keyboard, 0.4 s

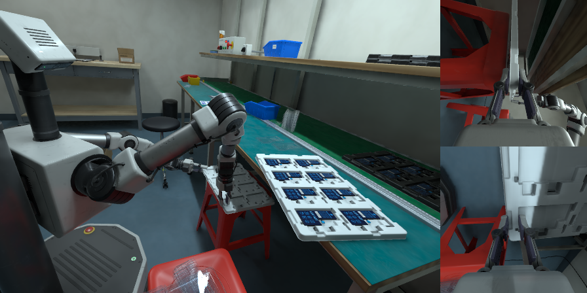R 71 621 756, 6 100 2, 92 -7 38, 19. L -41 634 1058, 98 1 -20, 1 -100 0, 14. Camera 1104, 3 41 91, 100 -8 0

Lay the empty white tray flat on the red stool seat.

R> f8 x3 L> f9 x5
